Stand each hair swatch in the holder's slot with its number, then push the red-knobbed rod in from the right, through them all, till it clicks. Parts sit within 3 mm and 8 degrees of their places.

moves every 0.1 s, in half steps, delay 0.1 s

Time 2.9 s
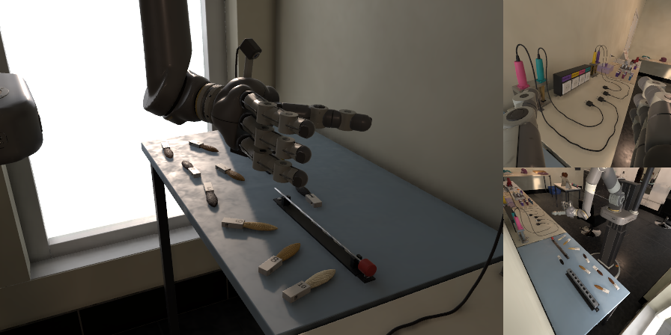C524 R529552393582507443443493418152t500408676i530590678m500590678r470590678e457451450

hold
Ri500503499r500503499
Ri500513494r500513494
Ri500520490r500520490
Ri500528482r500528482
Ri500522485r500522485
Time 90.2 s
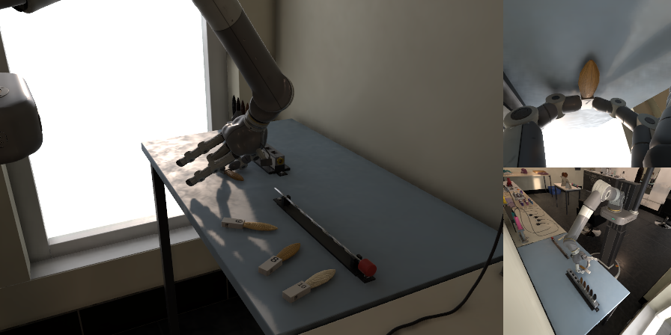C524 R485623529456582536422485439015t500479658i530624657m500517660r470624657e461487480

Rt500508496i500492506m500488494r500492506
Ri500492506m500487494r500492506
R499502498t500509496i500492506m500486493r500492506
Ri500508494r500507495
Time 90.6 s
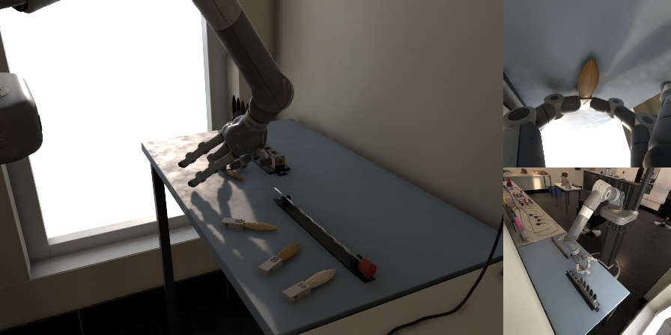C524 R485623530456582536422485439013t500478657i530615665m500514659r470615665e461487480

hold
Ri500509493r500509493
Ri500506495r500506494
Ri500505495r500506495
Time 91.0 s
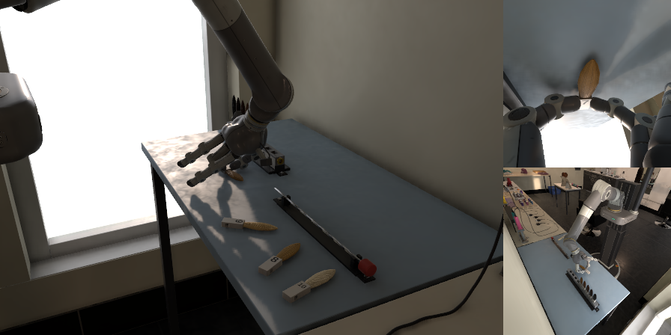C524 R485623529456582536422486439013t500478658i530621660m500514660r470621661e461487480

hold
Ri500503497
hold
hold
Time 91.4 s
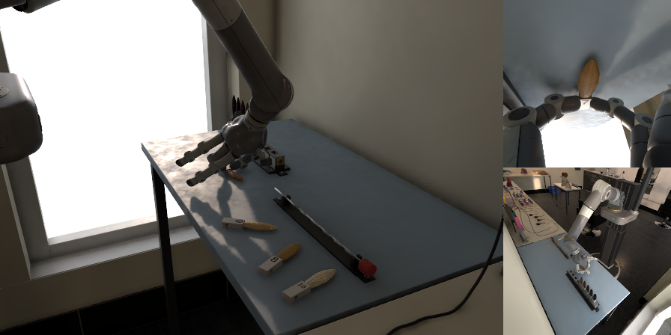C524 R485623529457582536422486439013t500478658i530623659m500514660r470626655e461487480

hold
R500490500
R500478500499500498500
R498466501504494486500
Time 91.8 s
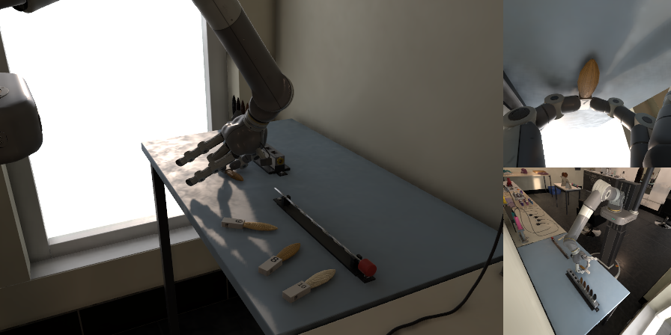C524 R485622529456583536422486439013t500478658i530625657m500514660r470626655e460486480

R497460499506488473500
R499458498506486466500
R500460500503486465500
R504464499501486466500
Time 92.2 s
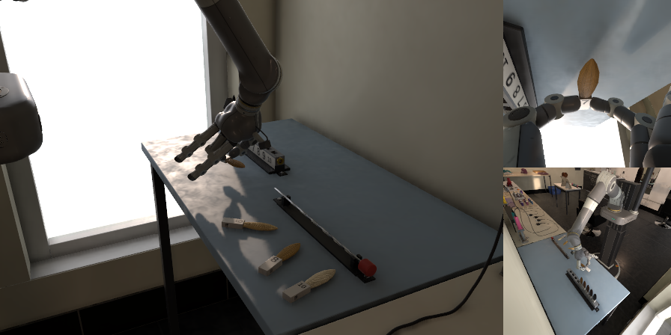C524 R485614529469588537426502433013t500478658i530625657m500514660r470626655e454474479

R508468497501486466500
R509472497499484466500
R511476496497484465500
R513480496497484465500
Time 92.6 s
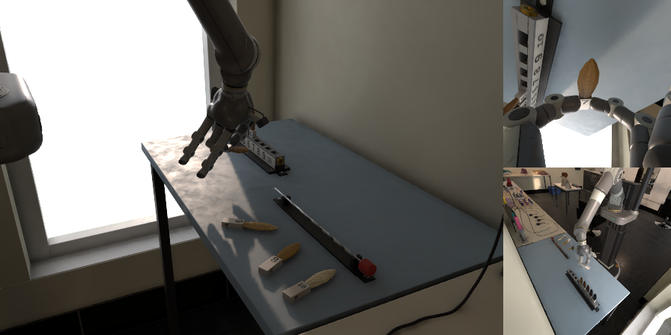C524 R487607529489593536437521425013t500478658i530625656m500514660r470626655e445462477

R513482496497482467500
R516486497496482468500
R516490499494482468500
R514492504491482467500
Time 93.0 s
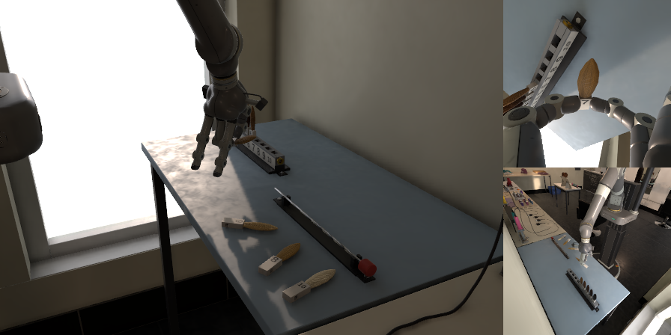C524 R491603528508594534455534417013t500478658i530625656m500514660r470626655e440455475

R516494505493484466500
R513498506494484468500
R515496506491484467500e536502469
R515494512491484467500
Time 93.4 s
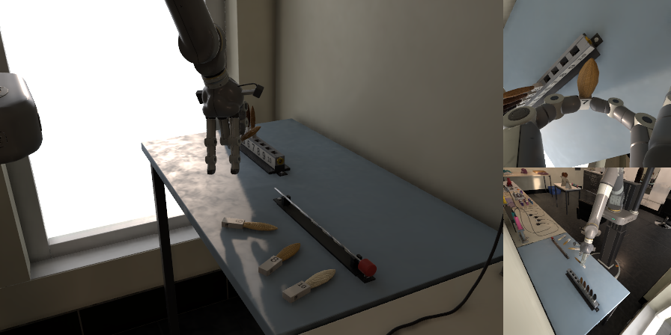C524 R495602529527591531477538410013t500478658i530625656m500514660r470626655e444453470

R511494520491484467500
R509496522491486465500
R509498520491488465500
R508496523491488465500
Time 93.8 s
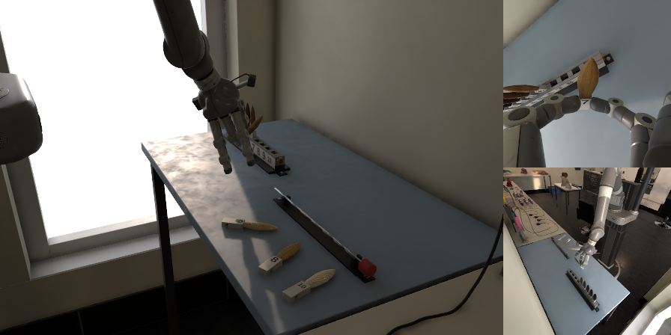C524 R498600532546584529498534406013t500478658i530625656m500514660r470626655e445455471

R506496525491488465500
R506498525491488465500
R504496526491490465500
R503496528491490465500
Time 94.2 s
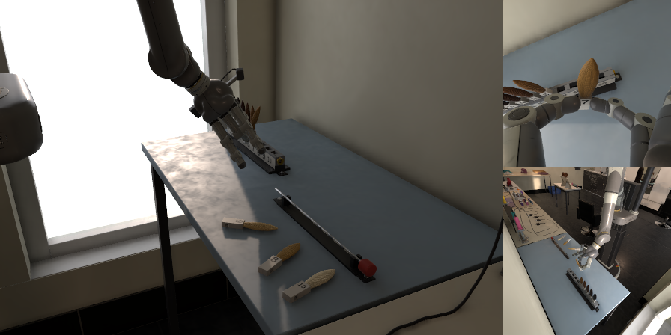C524 R500599538564571529515525404013t500478658i530625656m500514660r470626655e441460479

R503496528488490464500
R503498528488490464500
R503498528488490464500
R501498529488492464500
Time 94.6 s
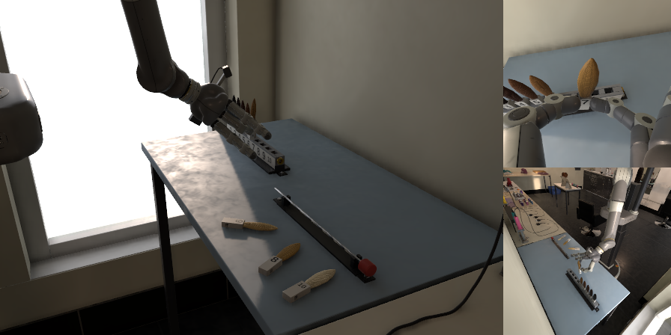C524 R502598544578555530528511405013t500478658i530625656m500514660r470626655e433468490

R501496529489492466500
R501498527489490466500
R501498527489490466500
R503500533492494477500
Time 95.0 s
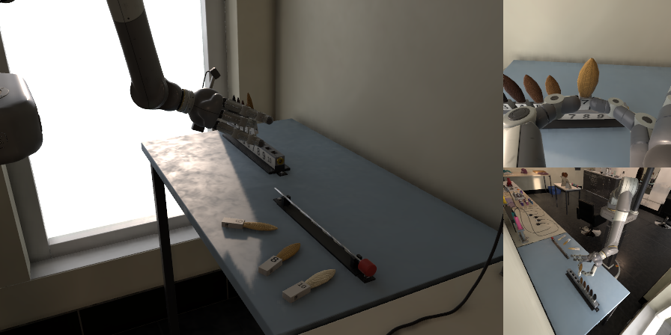C524 R502597551588536532536494407013t500478658i530625656m500514660r470626655e426479499

R504502537496498489500
R506502523
hold
hold
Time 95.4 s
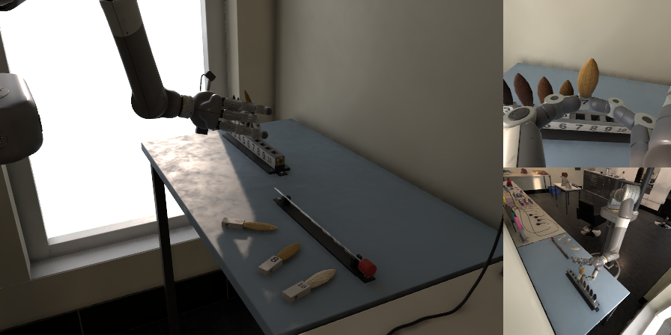C524 R503596558591527533538485408013t500478658i530625656m500514660r470626655e423486503

hold
hold
R500518500497506499500
R501536502493512498500
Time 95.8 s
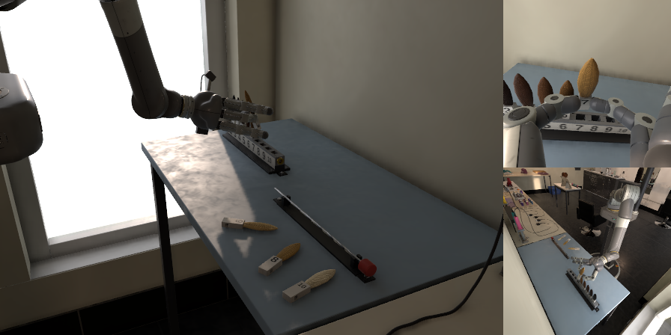C524 R503597557591527532537485408013t500478658i530625656m500514660r470626655e423486503

R499536503496510499500
R498524501
R499516498
R500510500
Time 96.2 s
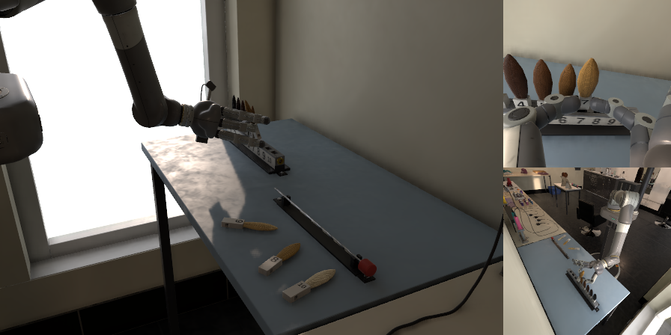C524 R503604557593527526532483407013t500478658i530625656m500514660r470626655e422494505

R496506501
hold
R496500499500500506500
R498500501502500512500
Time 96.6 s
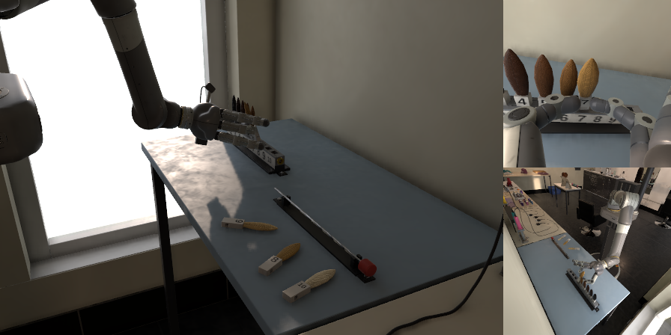C524 R502605558592527527532483407013t500478658i530625656m500514660r470626655e422495505

R504498501503500520500
R510498499501500529500
R514498497501500534500
R513500500501498534500
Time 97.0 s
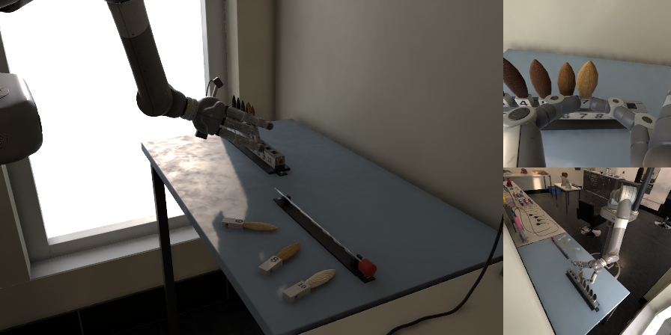C524 R503605558586543527534490406012t500479658i530625656m500514660r470626655e427487502

R508504499500496525500
R503508497497494518500
R503510497496492520500
R503510497496490525500
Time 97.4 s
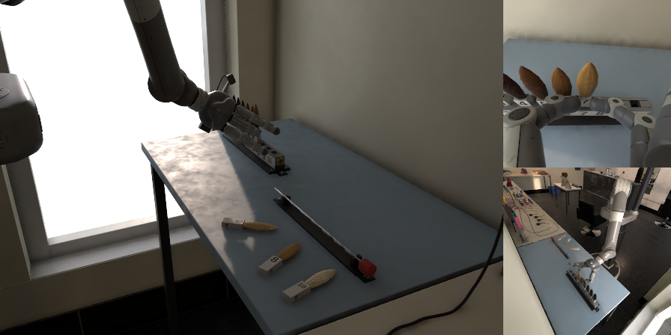C524 R505607558577558529538495408012t500479658i530625656m500514660r470626655e434480496

R503508497496488527500
R501508497496488525500
R499504498497494516500
R497502499498498507500
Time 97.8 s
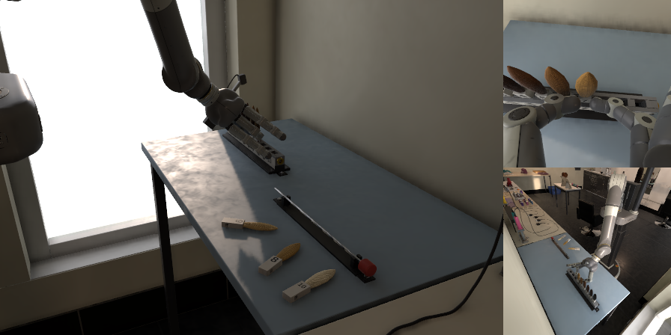C524 R505609557563571532546500411012t500478658i530625656m500514660r470626655e441475490

hold
R500500500
Rt500507496m500490494
Rt500502499i500501499m500496498
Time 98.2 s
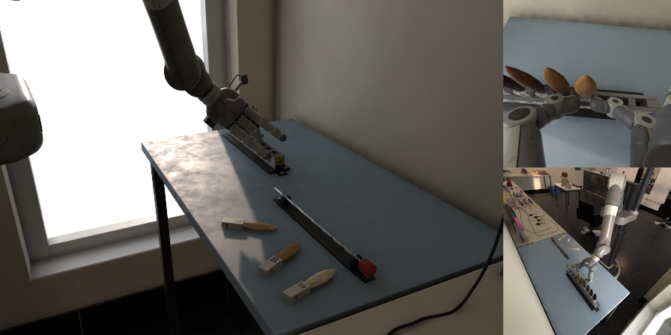C524 R505609557562572532546500411012t500478658i530625656m500514660r470626655e442475489

R497502499t500499500i500501500m500501500
Rt500498500m500502500
Rt500496500m500504500
Rt500496500i500500501m500507500
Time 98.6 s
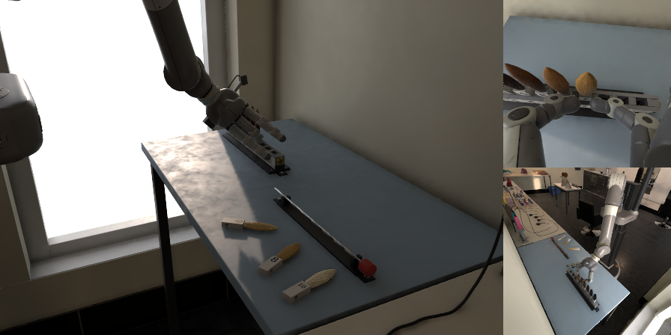C524 R504610557562572532546500411014t500477658i530625657m500515660r470626655e442475489

Rt500498500r500499501
Rt500500499i500500501
Rt500501500
Rt500501500r500499501
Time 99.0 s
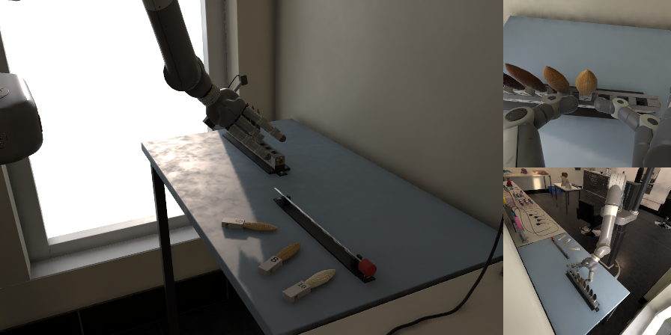C524 R504610557562572532546500411023t500475658i530625657m500521660r470626656e442475489

Rm500501500
Rt500497500m500505500
R495500497t500490500m500511500
R487498494e504494494
R478492491
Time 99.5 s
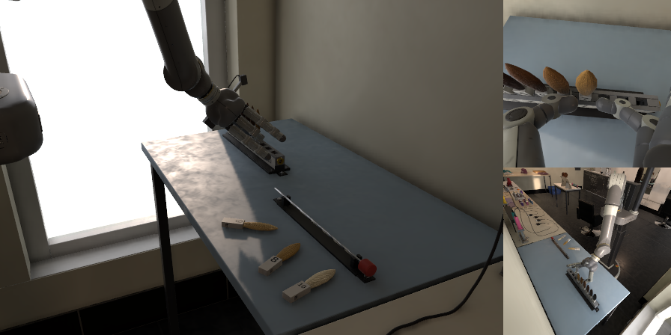C524 R504610557562572532546500411029t500473658i530625657m500525660r470625657e442475489

R474490479501500502500
R481486449503496509500
R496484417504494520500
R510486398502492525500
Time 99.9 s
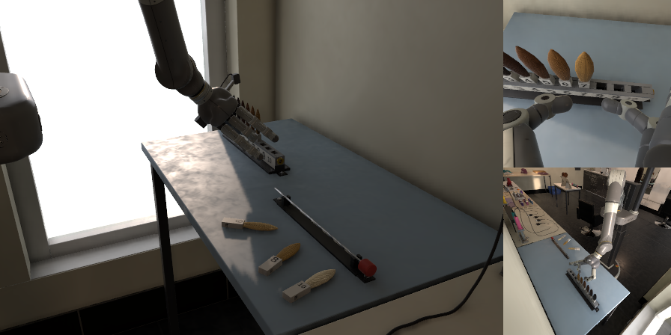C524 R499608551559574533547502412043t500466658i530625657m500532660r470625657e443469485

R515492392496490527500
R515498394492488526500
R515498394489486525500
R515498392485486524500
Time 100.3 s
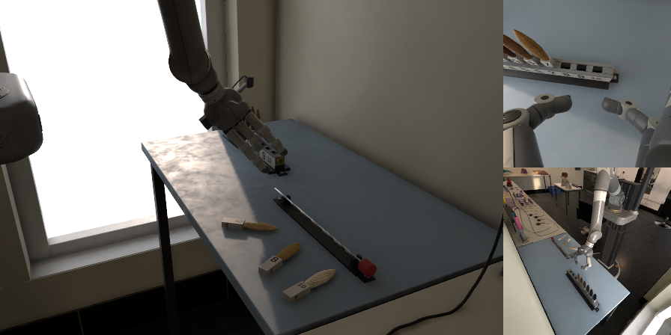C524 R501606528543584535552509415043t500465658i530625657m500532660r470625657e455459465

R515500392480486523500
R515502394478486524500
R516502396477486525500
R516502396474486523500
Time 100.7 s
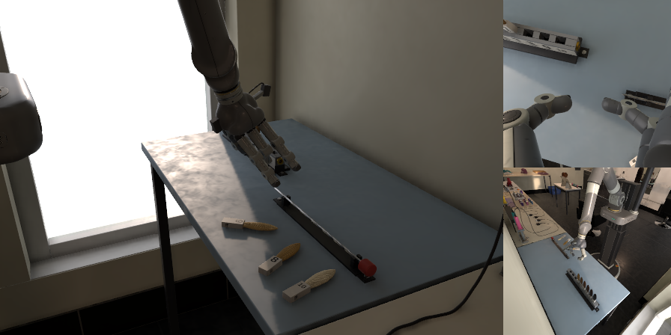C524 R504606505524593527559507420043t500465658i530625657m500532660r470625657e457453455

R514502396472488524500
R514504396470488523500
R516504398470488523500
R516504398470488523500
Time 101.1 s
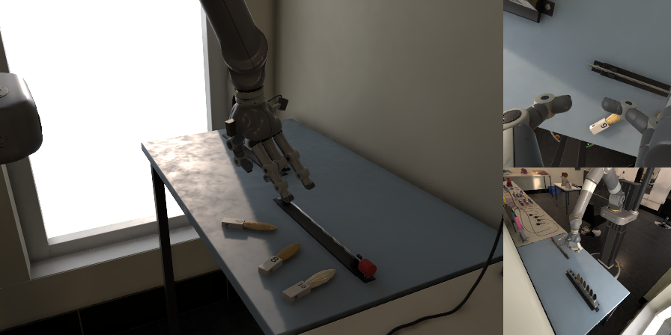C524 R507607481506599509566503425043t500465658i530625657m500532660r470625657e455453458

R515506398469488521500
R515506398468488519500
R515508398466490520500
R514510396466492518500
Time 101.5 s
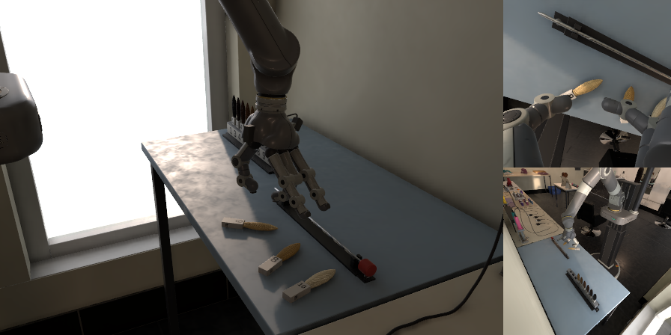C524 R510608458491599487573498431044t500465658i530625657m500532660r470625657e459459461

R516512398465492516500
R516514404467496515500
R515518413468498513500
R512526435473498509500
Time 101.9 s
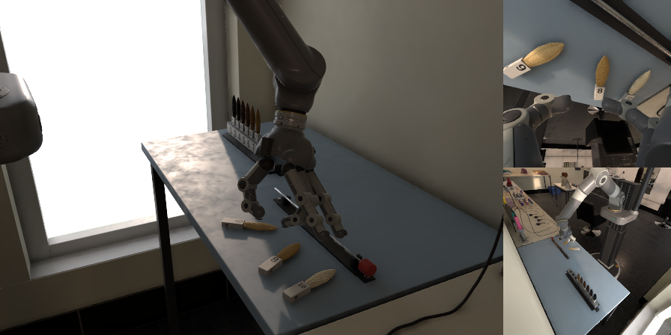C524 R513610436480591463576491436044t500465658i530625657m500532660r470625657e465471465

R508530461481500506500
R504518482
R500506494
R499500498
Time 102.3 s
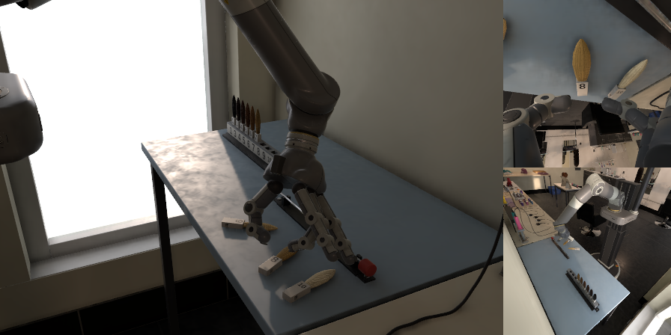C524 R515615426475584451577486438044t500465658i530625657m500532660r470625657e469482468

hold
R501500502498500501500
hold
hold
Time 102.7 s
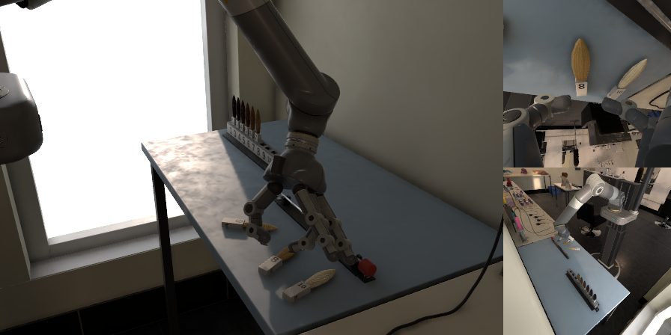C524 R515615425475583451577486438044t500465658i530625657m500532660r470625657e468482469

R498520501t500501500m500496500
R497536503t500509500m500488500
R499534503t500513500
R500522500t500513500m500488500
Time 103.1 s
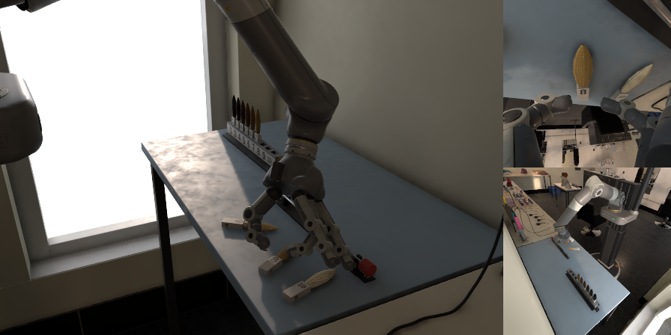C524 R514619426475583450577486438038t500467658i530625657m500528660r470625657e469485469

R502512499t500509500m500494500
Rt500507500m500495500
Rt500503500m500499500
R499500498t500498498i500498502m500494498r500499501
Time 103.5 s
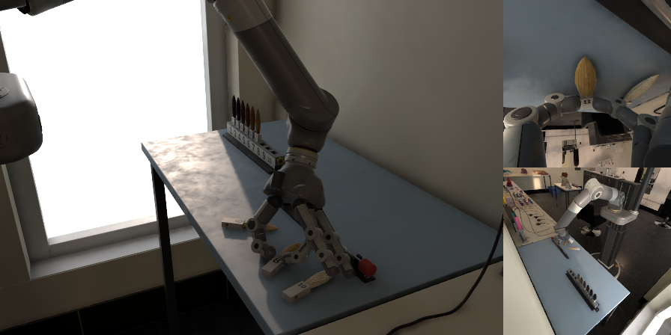C524 R515623426475583450577486438015t500479658i530625657m500518660r470625657e470488470

Rt500501496i500495504m500488494r500495504
Rt500505495i500493506m500483491r500492507
Rt500507495i500493506r500492507
Rt500511495i500492506m500484492r500492506
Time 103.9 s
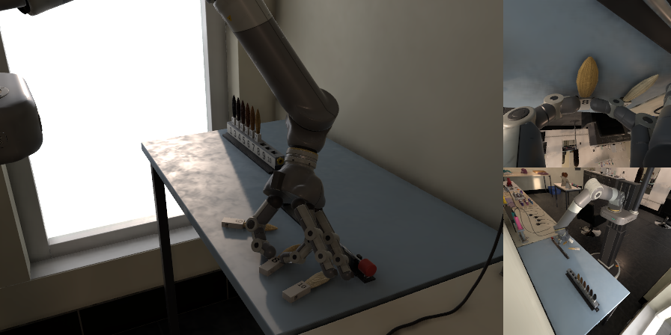C524 R515623426475583450577486438013t500478657i530620661m500514659r470621660e470488469

Ri500506495r500504497
Ri500505496r500504496
Ri500507494r500506495
Ri500504497m500483491r500504497
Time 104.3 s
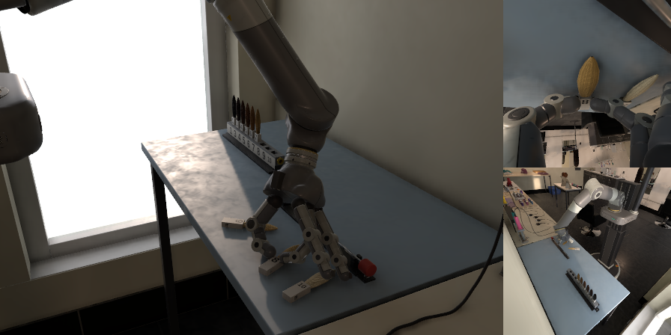C524 R514623426475583450577486438013t500478657i530621660m500514660r470620662e470488469

Ri500503497r500504497
hold
Ri500503497r500503497
hold
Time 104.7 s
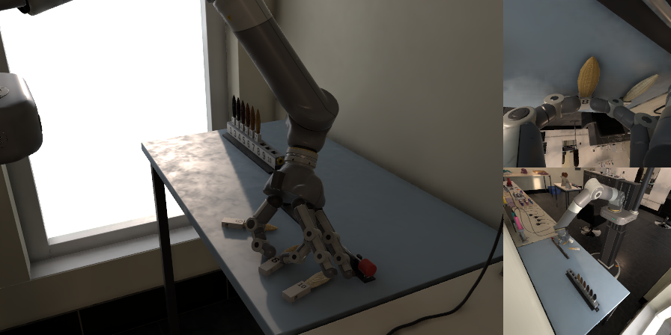C524 R514623426475583450577486438013t500478657i530624657m500514660r470621660e470488469

hold
hold
R500490500
R500476500501500497500
R499464509513500489500
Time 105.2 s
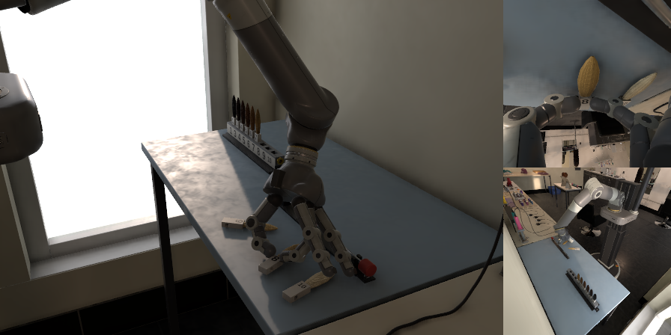C524 R515621426476583450577486438012t500478658i530626656m500514660r470620661e470487469

R498456520525502481500
R495456535528502478500
R496460550528504476500
R495466567527504474500
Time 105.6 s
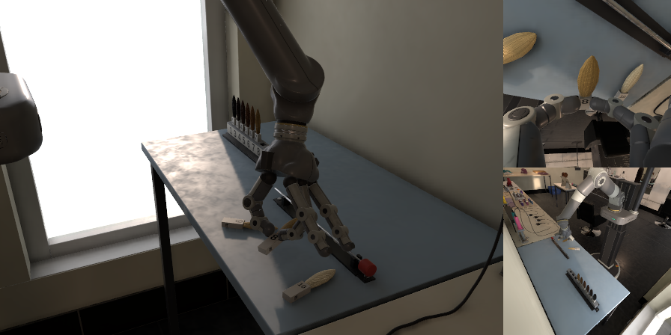C524 R514612432488594467574486435012t500478658i530626656m500514660r470620661e465471464

R494468576527504474500
R491470581527504474500
R491470587527502472500
R490472592524502471500
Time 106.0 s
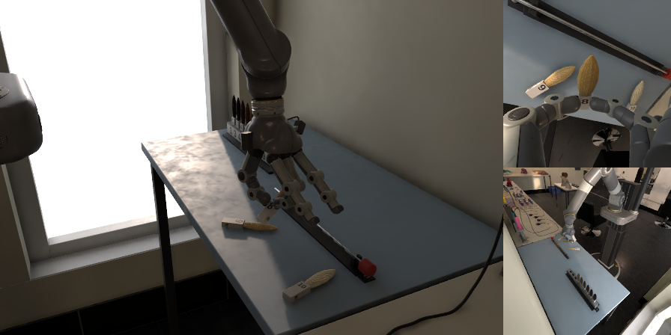C524 R513605450507599487570486430012t500478658i530626656m500514660r470620661e456455459

R490474596524502471500
R490476596524502471500
R490476596523502469500
R489478599523502469500
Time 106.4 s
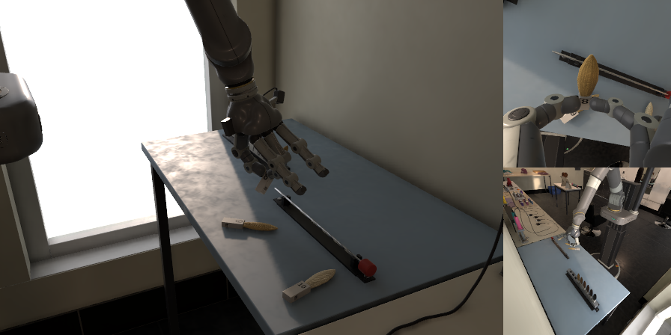C524 R511600472529596504565483426012t500478658i530626656m500514660r470620661e447447458

R488480603523500469500
R490484604522502470500e477506533
R490486604521502468500e474516549
R489488605521502468500e478524554
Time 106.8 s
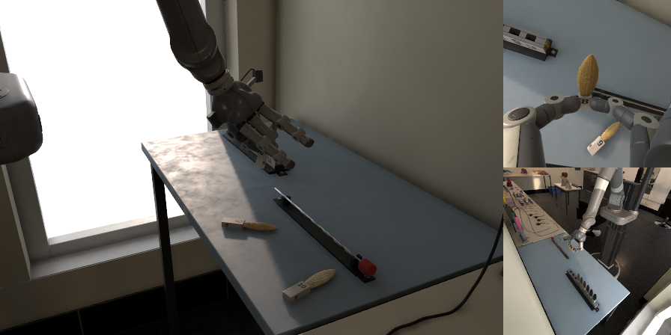C524 R509595495551584519560481422012t500478658i530626656m500514660r470620661e441445462

R489490607521502468500e478534560
R491494606521502468500e477544569
R493498606521504468500e474554574
R492504610522504470500e471566577
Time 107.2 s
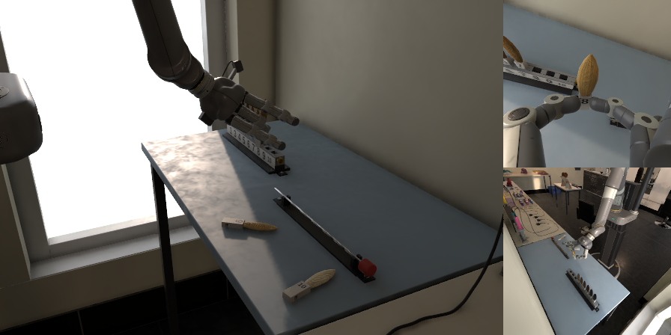C524 R507592519569566529553481418012t500478658i530626656m500514660r470620661e435452475

R494510608522504470500
R495514599521508468500
R497518587519508468500
R499520568518508471500
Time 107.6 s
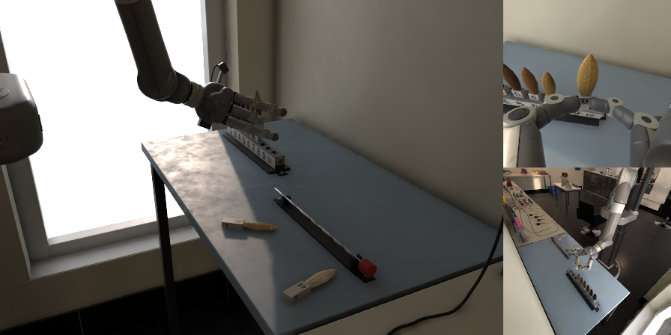C524 R506594541583544534545483412012t500478658i530626656m500514660r470620661e428467492

R501520546516510473500
R501514523511506484500
hold
R502500499501500497500
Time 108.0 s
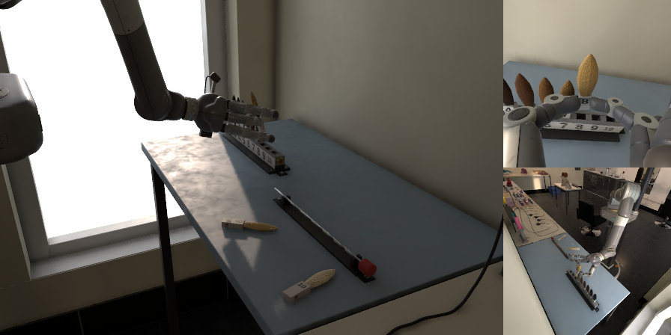C524 R506596550590527533538485408012t500478658i530626656m500514660r470620661e423484502

hold
hold
hold
R501522497501502496500
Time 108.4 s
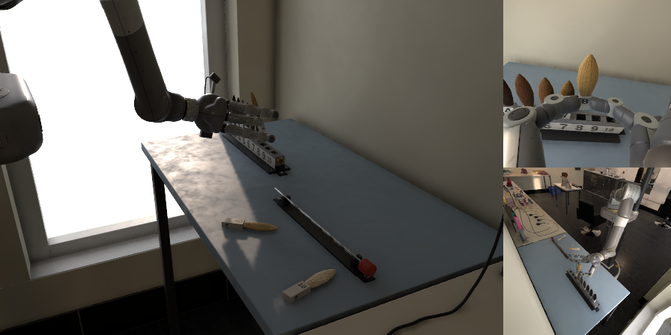C524 R506596550591527533538485408012t500478658i530626656m500514660r470620661e423485502

R501542497499504492500
R500540500
R500524500499502498500
R499514498
